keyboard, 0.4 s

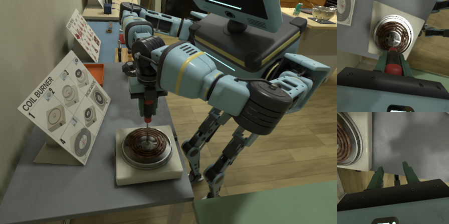R -52 521 740, 0 100 -1, -56 1 83, 50. L -32 441 524, 0 100 0, 97 0 26, 29. Base. Camera 681, 5 64 77, 100 -8 0

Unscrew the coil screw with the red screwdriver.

L> r1 w1 e16 x28
